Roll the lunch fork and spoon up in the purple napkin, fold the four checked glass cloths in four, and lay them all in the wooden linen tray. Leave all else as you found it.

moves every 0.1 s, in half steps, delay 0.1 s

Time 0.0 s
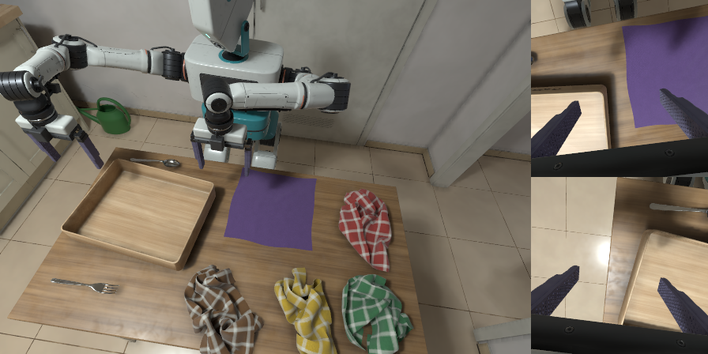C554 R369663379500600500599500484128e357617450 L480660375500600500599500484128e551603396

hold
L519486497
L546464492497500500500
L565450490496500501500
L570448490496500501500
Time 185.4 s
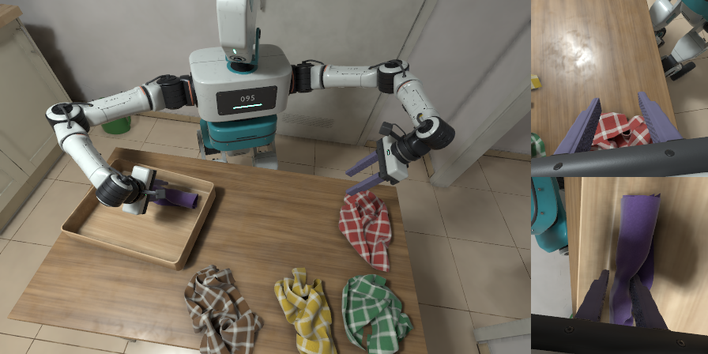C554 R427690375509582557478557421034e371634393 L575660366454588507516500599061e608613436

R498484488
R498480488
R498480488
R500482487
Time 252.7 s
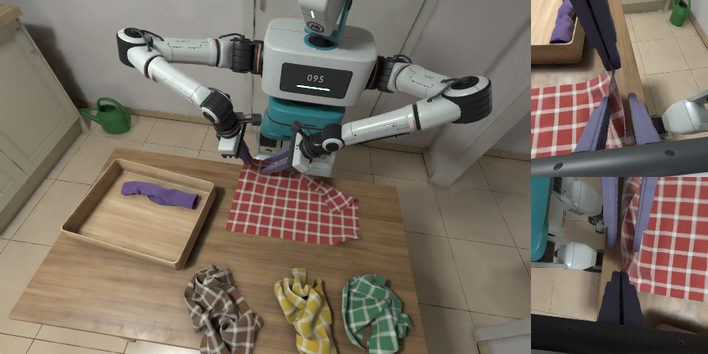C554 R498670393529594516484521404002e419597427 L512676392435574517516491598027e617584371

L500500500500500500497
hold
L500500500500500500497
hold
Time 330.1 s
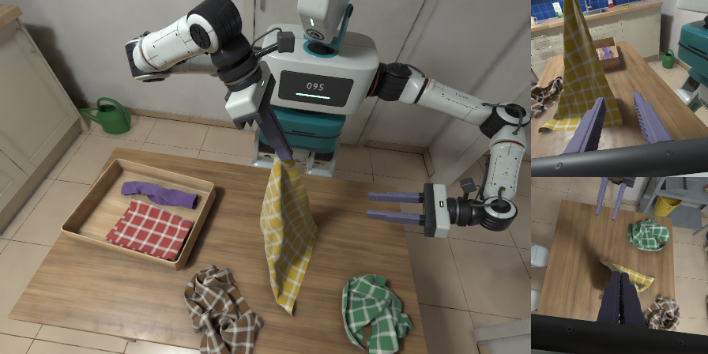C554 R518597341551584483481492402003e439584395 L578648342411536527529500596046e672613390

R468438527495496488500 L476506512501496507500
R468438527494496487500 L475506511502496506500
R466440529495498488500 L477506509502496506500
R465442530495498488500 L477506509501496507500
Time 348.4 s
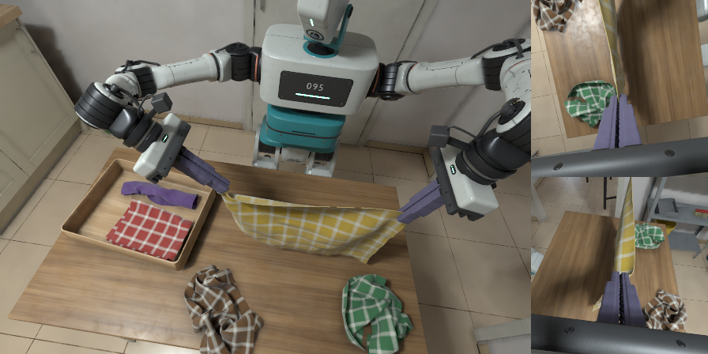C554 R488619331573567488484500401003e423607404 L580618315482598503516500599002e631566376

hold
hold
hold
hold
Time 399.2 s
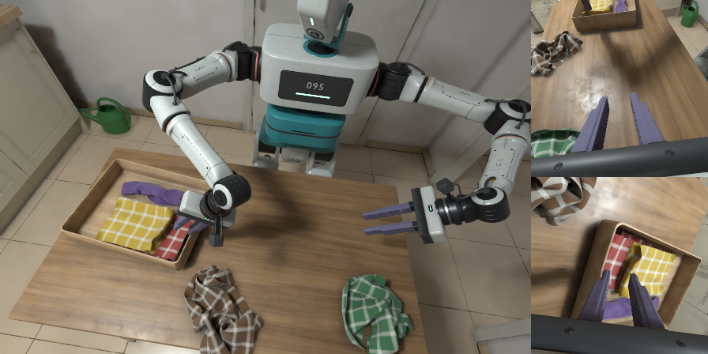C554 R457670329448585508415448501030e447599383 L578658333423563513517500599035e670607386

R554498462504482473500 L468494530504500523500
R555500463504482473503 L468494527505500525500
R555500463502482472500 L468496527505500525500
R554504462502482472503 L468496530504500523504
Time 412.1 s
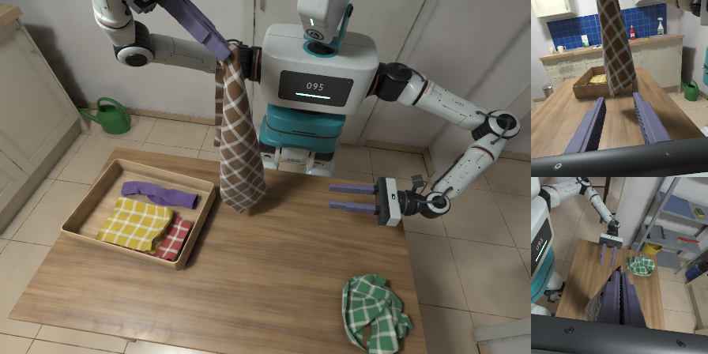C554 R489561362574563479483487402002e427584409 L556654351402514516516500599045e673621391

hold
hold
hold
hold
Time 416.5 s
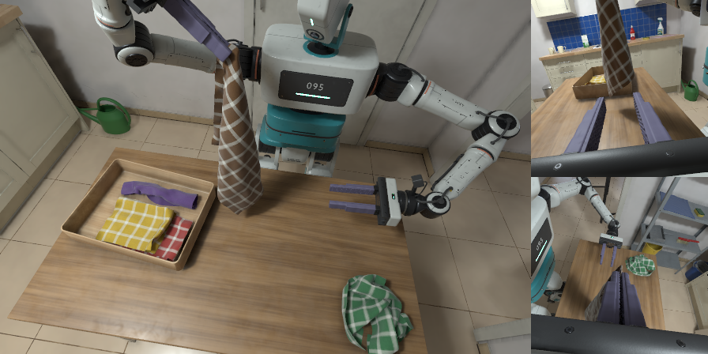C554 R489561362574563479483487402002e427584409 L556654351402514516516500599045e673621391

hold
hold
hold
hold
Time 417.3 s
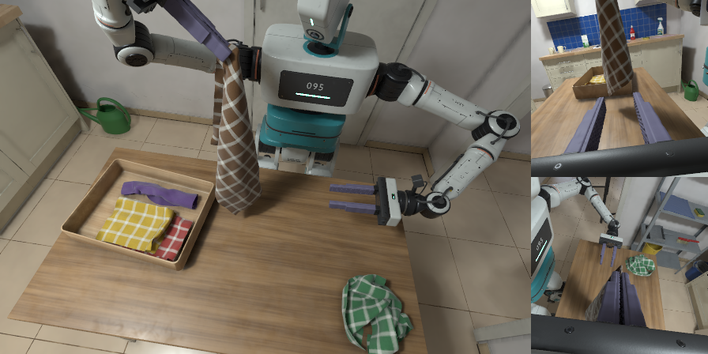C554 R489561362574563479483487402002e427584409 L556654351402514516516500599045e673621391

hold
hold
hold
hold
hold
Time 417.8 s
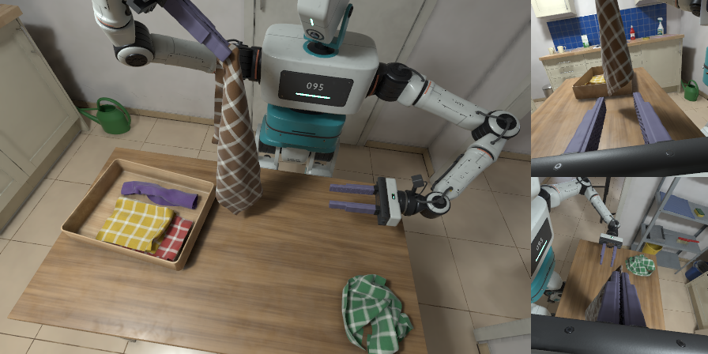C554 R489561362574563479483487402002e427584409 L556654351402514516516500599045e673621391

hold
hold
hold
hold
hold
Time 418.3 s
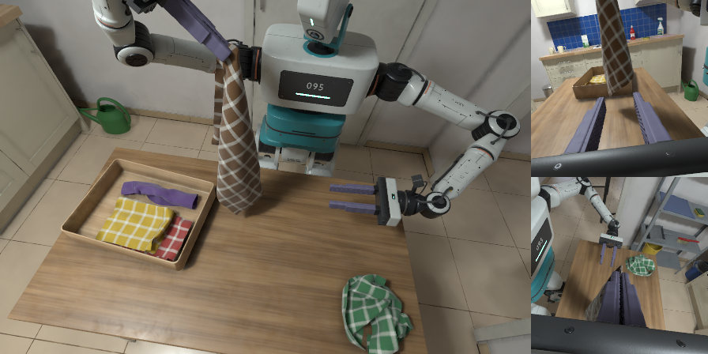C554 R489561362574563479483487402002e427584409 L556654351402514516516500599045e673621391

hold
hold
R500502500505506506500
R501504502510512515500
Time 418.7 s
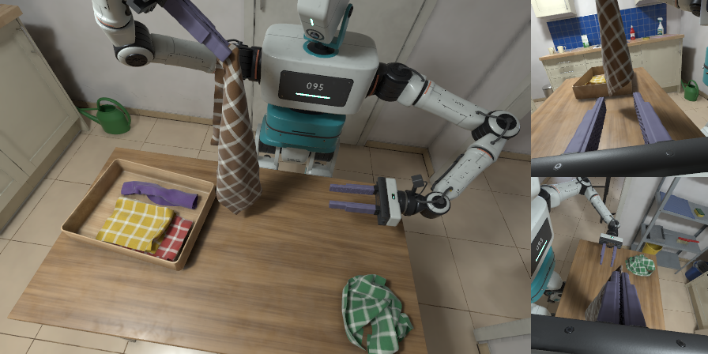C554 R489561362574564479483487402002e427584409 L556654351402514516516500599045e673621391

R503502503511516519500e517464504
R503502503511516519500e516462513
R501502504511514517500e517462514
R500504503511514517500e519462513
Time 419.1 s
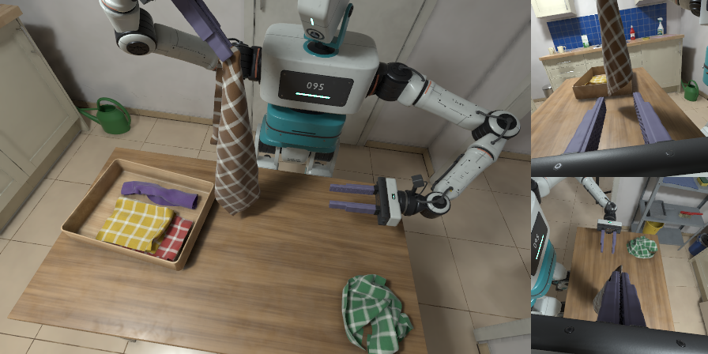C554 R490562363560576477472494404002e431575411 L556654351402514516516500599045e673621391

R500502503511516517500e520462512
R501502504511516517500e522462510
R501502504511516517500e526458518
R501502504511514519500e529452528
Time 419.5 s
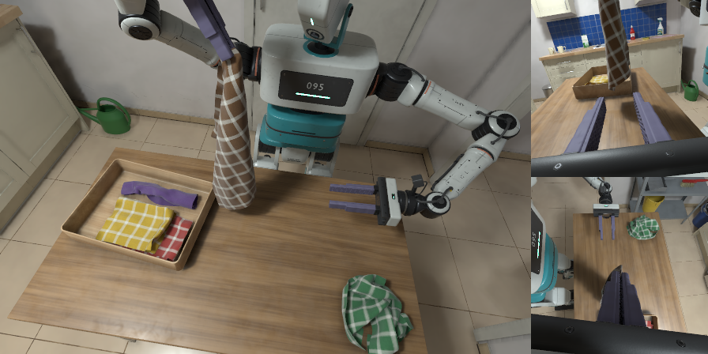C554 R490562363549584478463498407002e435569413 L556654351402514516516500599045e673621391

R501502504511514519500e533448532
R501502504511516517500e537448534
R500502506511516517500e543450535
R500500506511516517500e550450534
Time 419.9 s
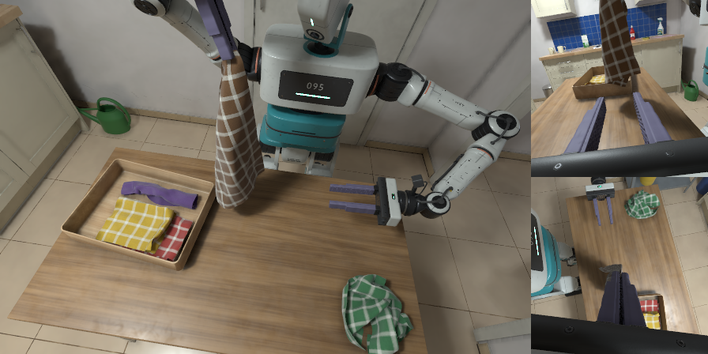C554 R490563364533593482451501413002e444555421 L556654351402514516516500599045e673621391

R500500506511516517500e558448534
R500500506510514518500e564452532
Re544470521
R498500501501504504500
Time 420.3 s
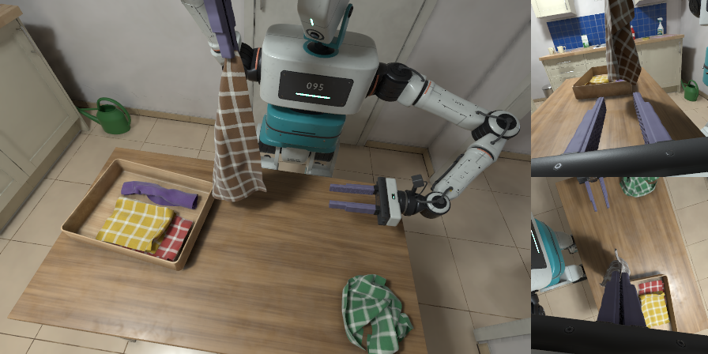C554 R490563365521597486444500417003e456546428 L557654351402514516516500599045e673621391

hold
R499502498502500499500
R502500499
hold
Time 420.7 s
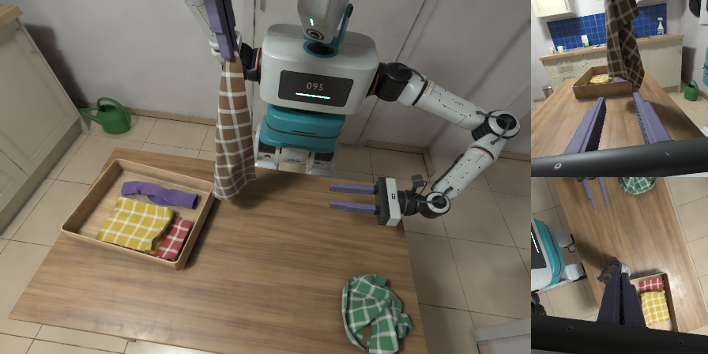C554 R490563365521597487443501418003e456546428 L556654351402514516516500599045e673621391

hold
hold
hold
hold
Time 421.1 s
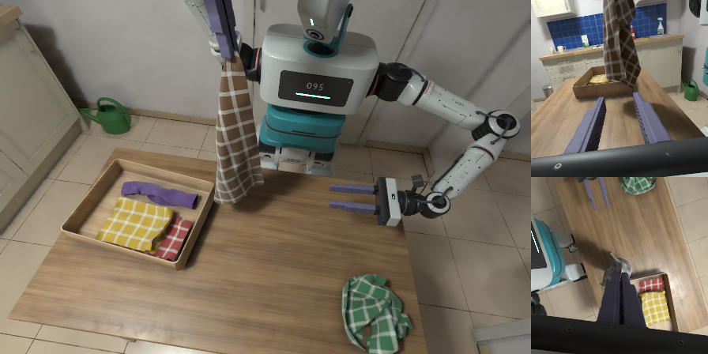C554 R490563365521597487443501418003e456546427 L556654351402514516516500599045e673621391

hold
hold
hold
hold
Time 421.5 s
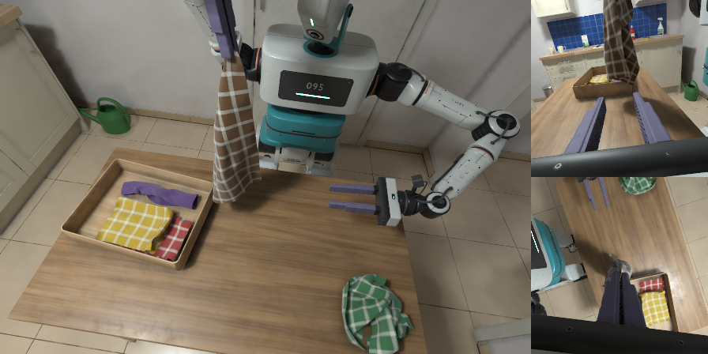C554 R490563365521597487443501418003e456546427 L556654351402514516516500599045e673621391

hold
hold
hold
hold
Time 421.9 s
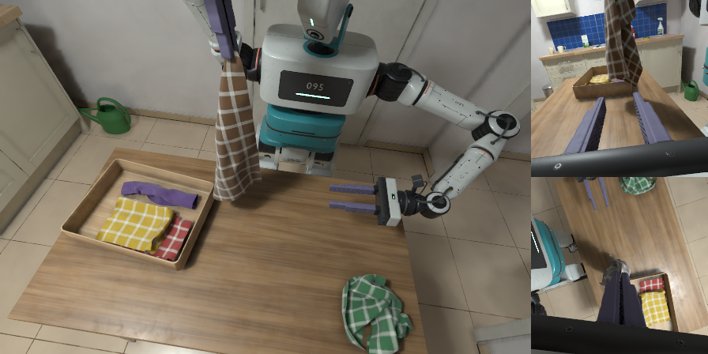C554 R490563365521597487443501418003e456546427 L556654351402514516516500599045e673621391

hold
hold
hold
hold
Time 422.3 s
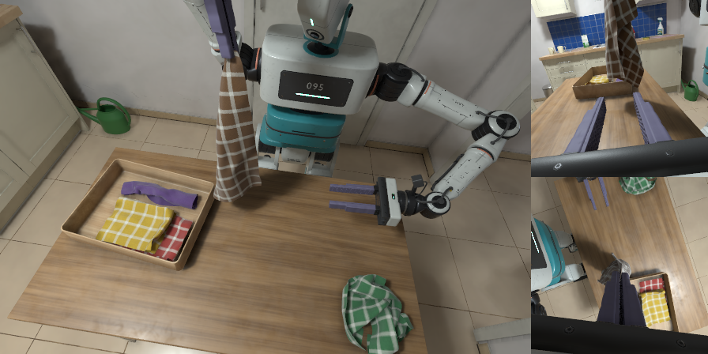C554 R490563365521597487443501418003e456546427 L556654351402514516516500599045e673621391

hold
hold
hold
hold
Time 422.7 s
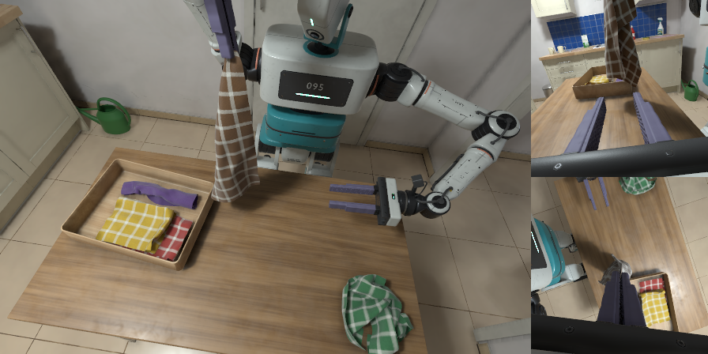C554 R490563365521597487443501418003e456546427 L556654351402514516516500599045e673621391

hold
hold
hold
hold
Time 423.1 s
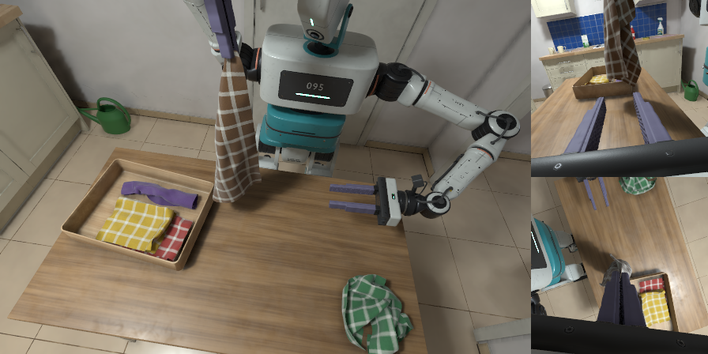C554 R490563365521597487443501418003e456546427 L556654351402514516516500599045e673621391

hold
hold
hold
hold
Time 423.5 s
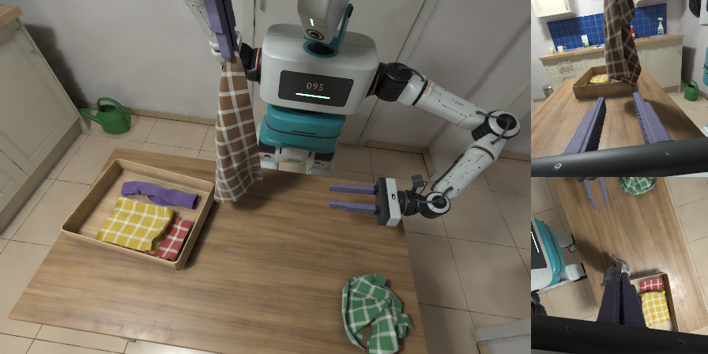C554 R490563365521597487443501418003e456546427 L556654351402514516516500599045e673621391

hold
hold
hold
hold
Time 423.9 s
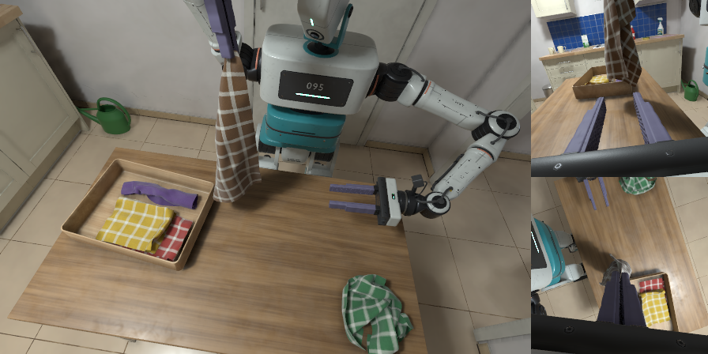C554 R490563365521597487443501418003e456546427 L556654351402514516516500599045e673621391

hold
hold
hold
hold
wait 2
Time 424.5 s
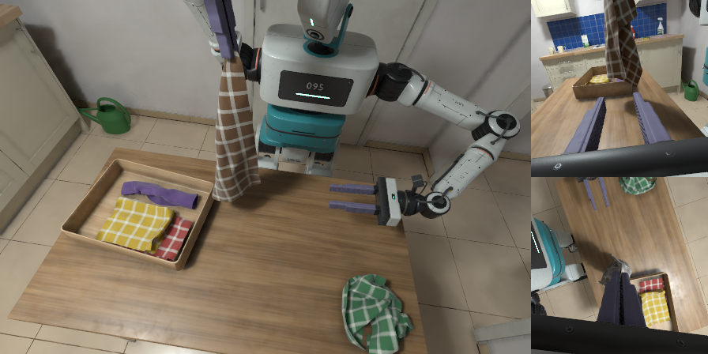C554 R490563365521597487443501418003e456546427 L556654351402514516516500599045e673621391

L479502513500496500500
L460504527500492500500
L452504530500488500500
L452504530500488500497
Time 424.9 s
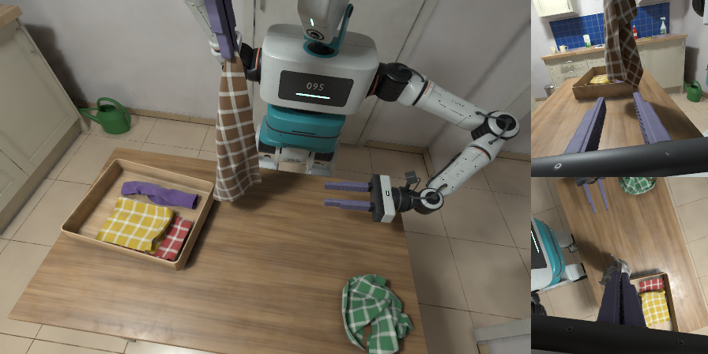C554 R490563365521597487443501418003e456546427 L551655355402514512512500599045e673622391

L454504529500488500500
L454504529500490500496
L452504530500490500500
L452504530500488500500
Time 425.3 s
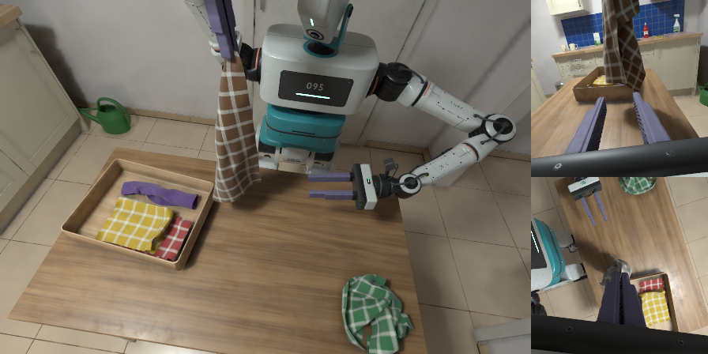C554 R490563365521597487443501418003e456546427 L540656361401514504504500600041e671625389

L452504527500488500500
L453504522500490500500
L452506517500492500500
L448506513
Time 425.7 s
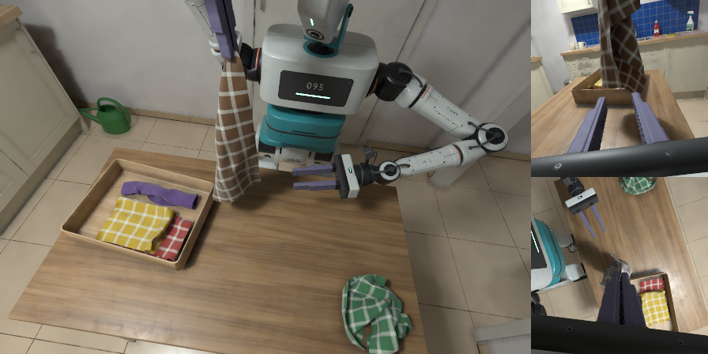C554 R490563365521597487443501418003e456546427 L529657367401514495495500600041e666632385

L446506507
L448508500
L467506499
hold
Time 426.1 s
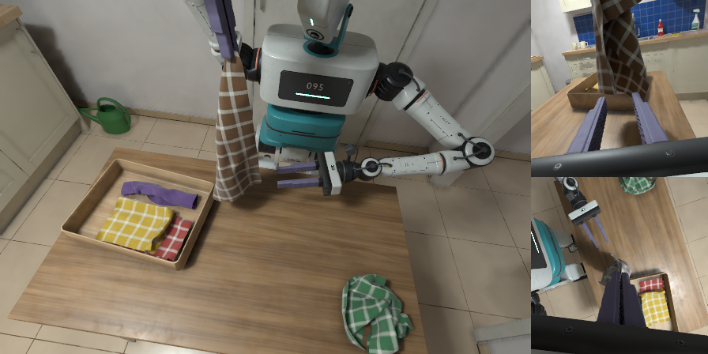C554 R490563365521597487443501418003e456546427 L517658368401514495495500600041e658637378

hold
hold
hold
hold
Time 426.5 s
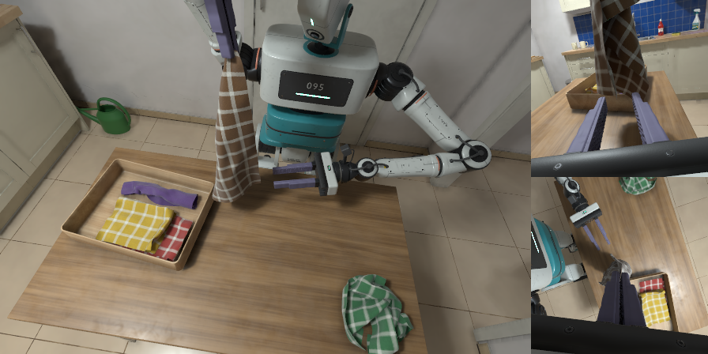C554 R490563365521597487443501418003e456546427 L517658368401514494494500600041e658637378

hold
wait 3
L487502498500500500497
L473502496500500500496
L468504496
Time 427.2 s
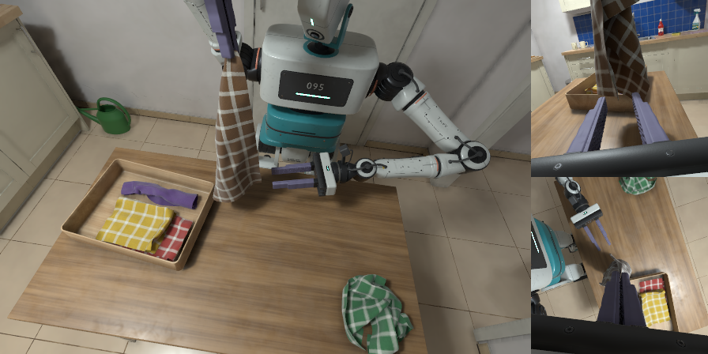C554 R490563365521597487443501418003e456546427 L514658367401514495495500600041e655638376

L468504493
L469504495
L469504495500498500497
L468504496
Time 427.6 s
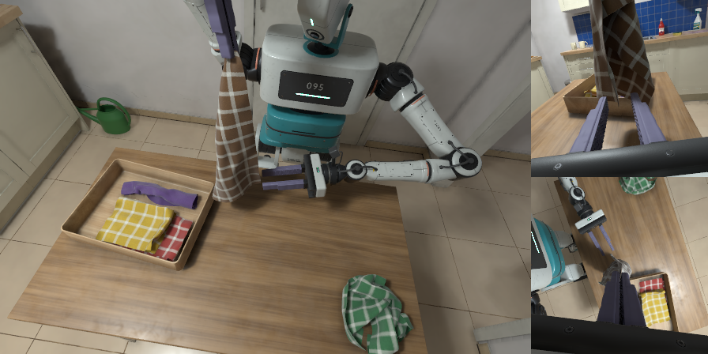C554 R490563365521597487443501418003e456546427 L507659366401514494494500600034e649640371

L471504496500500500500
L483502496
hold
hold
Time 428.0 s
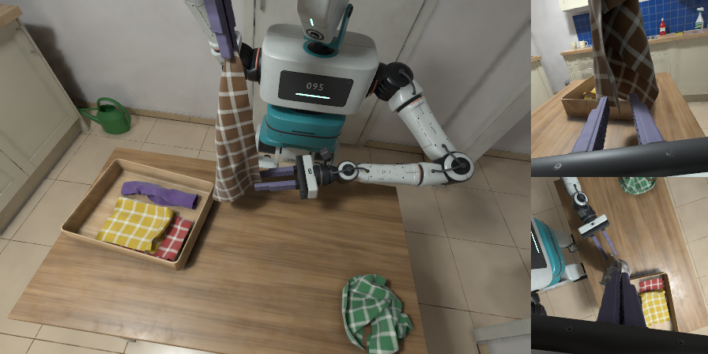C554 R490563365521597487443501418003e456546427 L503660365401514494494500600034e645641369

L500500500500500500492
hold
hold
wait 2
L501500502500500500492
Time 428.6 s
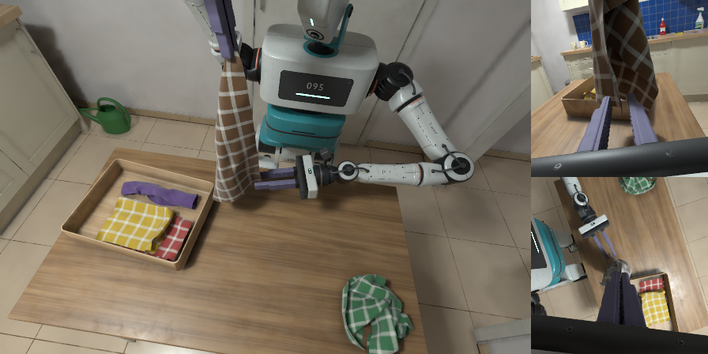C554 R490563365521597487443501418003e456546427 L503660365401514494494500600026e645641369

hold
L500500500500500500492
hold
L500500500500500500496
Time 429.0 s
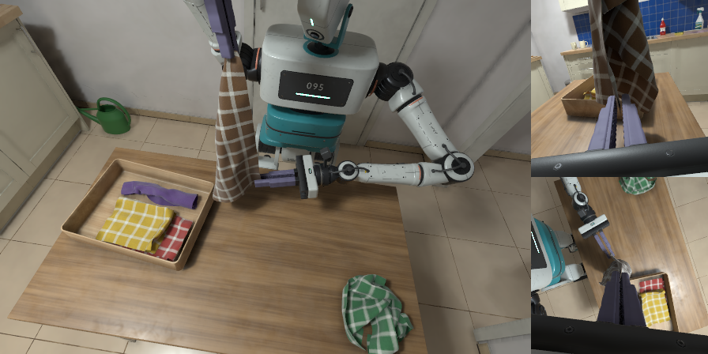C554 R490563365521597487443501418003e456546427 L503660365401514494494500600010e645641369

L500500500
L500500500500500500497
hold
hold
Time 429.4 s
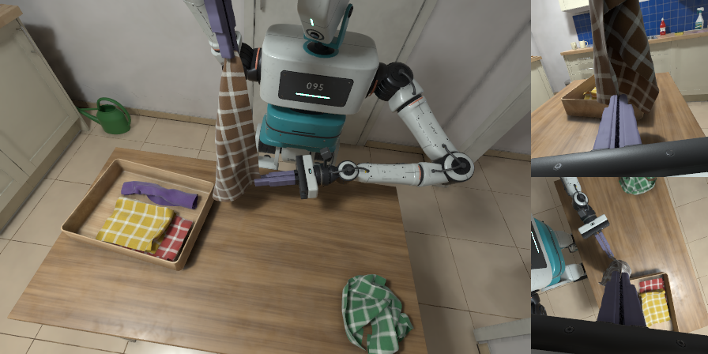C554 R490563365521597487443501418003e456546427 L503660365401514494494500600002e645641369

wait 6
R496498495497498497500 L512494492499500496500
R492498494496498493500 L525490486501502492500
R488498492497498490500 L531488484501502489500
R488496489497496490500e477514491 L533486483500502487500
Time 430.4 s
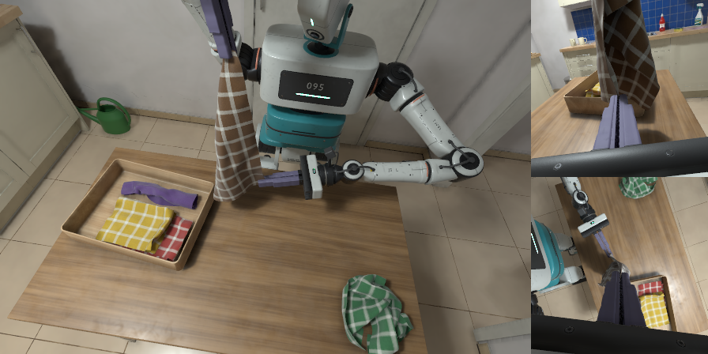C554 R488563364525596485444502417003e453548428 L508658363402519495495500600002e648632368

R490496488495496488500e477516491 L536482480498502486500
R487498488495496488500 L539482478498502486500
R487500488494496487500 L542480478500504484500
R488500486494496487500 L543476477499504483500
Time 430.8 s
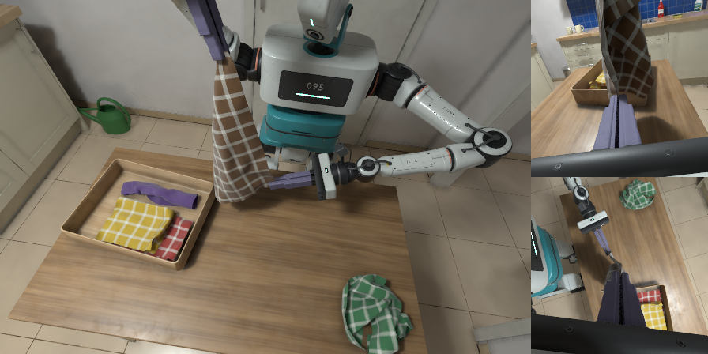C554 R486562362533593483447503415003e450550426 L515655359404528496497501600002e651617368

R488502486494496487500 L543476474499502483500
R487504485494494484500 L545476472500502482500e495382528
R486508483494494484500 L546474471499504480500e490382535
R486510483494494484500 L548472470497504479500e484394540
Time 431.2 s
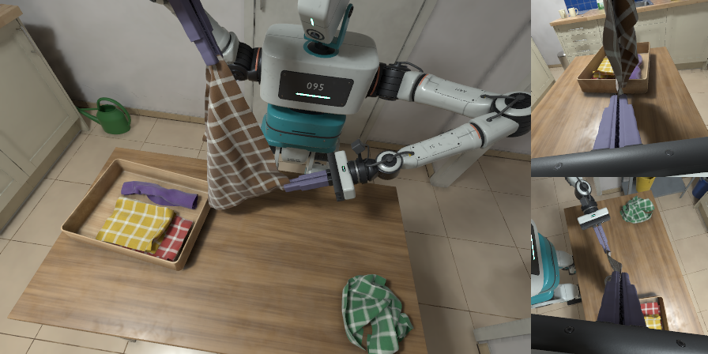C554 R483563358546587480452506413003e442555426 L527648353409542498499502600002e652587375

R489512483493494482500 L549474471497502479500
R490514482493494482500 L551472470497502479500e485426541
R489518481493494482500 L549472468499504477500e490446535
R489522481493494482500 L549474468499504477500e492460528
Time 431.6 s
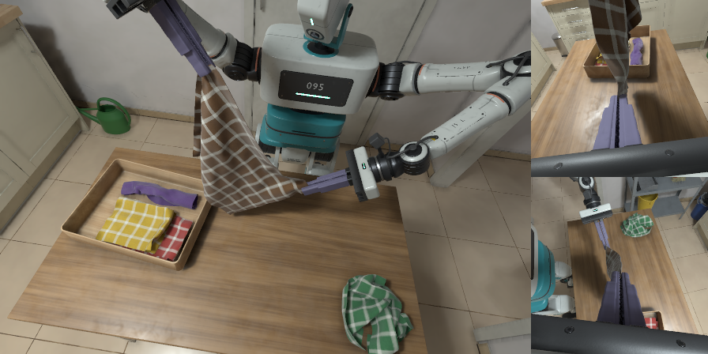C554 R481566354556580478456507410003e437560426 L537642347416554499501503600002e651574382

R490526482493494482500 L548476470499504477500e494470524
R492528481493494482500 L548476470497504479500e496480517
R493532480492494481500 L547476468497504479500e496488511
R494536481492494481500 L547478468499504477500e495494504
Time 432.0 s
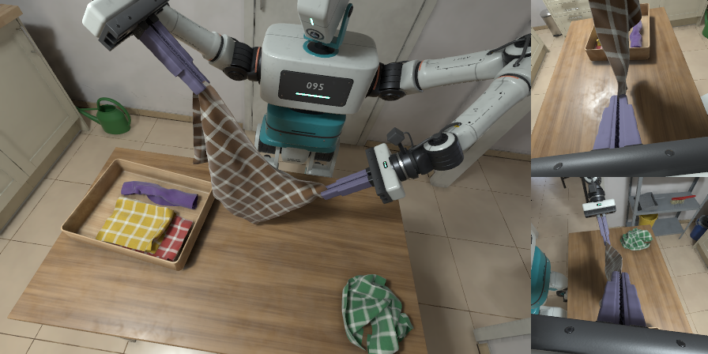C554 R479573349569569477462507408003e428570426 L549636339427568501505504600002e650567388

R494540481493494482500 L545478470499504477500e493496498
R496542480493494482500 L542480469497504479500e490494495
R497546479493494482500 L541482471497504479500e488496492
R499548480493494482500 L541482471500504479500e487498490
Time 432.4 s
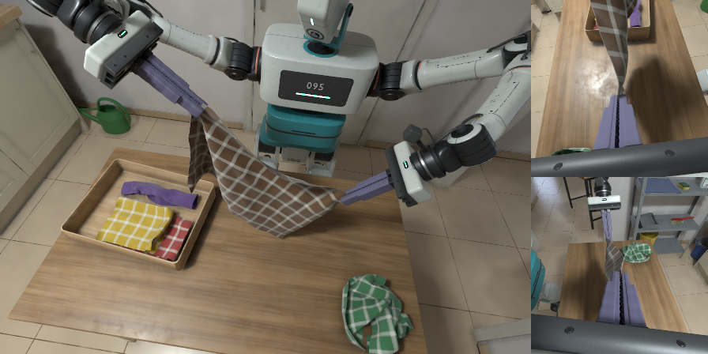C554 R478582345579557477467507406003e421579427 L559631333439579502509504600002e648566388

R500550479493494482500 L539482472500502479500e485500489
R502552480493494482500 L535484473499502480500e486502486
R503554482493494482500 L533488474499504480500e484502485
R503554482493494482500 L533488474499504480500e482502481
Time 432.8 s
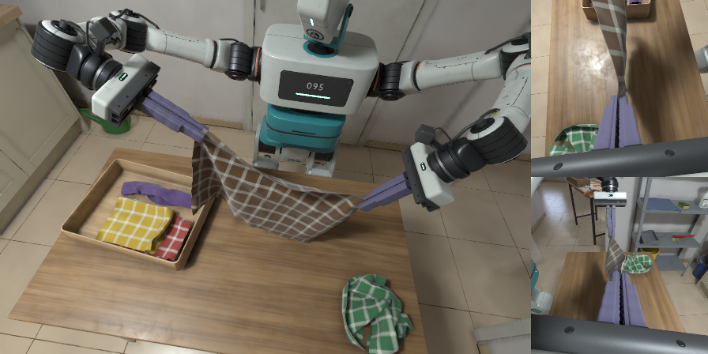C554 R478592341586546478472506404003e418586426 L566628327451587503511503599002e646566385

R504554480494494484500 L530488474497504481500e482504481
R507554481493494485500 L529488475497502481500e482506481
R506552482494494487500 L526490478499502483500e480508480
R507550484494496487500 L522492479499504483500e479508481
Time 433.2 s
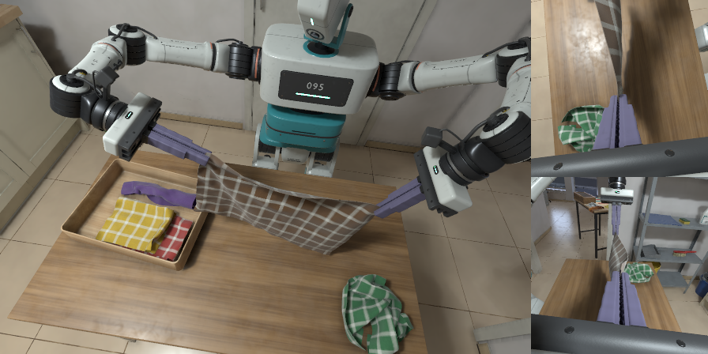C554 R480606336592533480478504403003e416595424 L574625321465594503513502599002e641567380

R510550484494496487500 L522492479500504484500e477504483
R508548485495496488500 L520492480498502486500e477500485
R508544485497496490500 L517492483498502486500
R507540486497496490500 L515494484500502487500
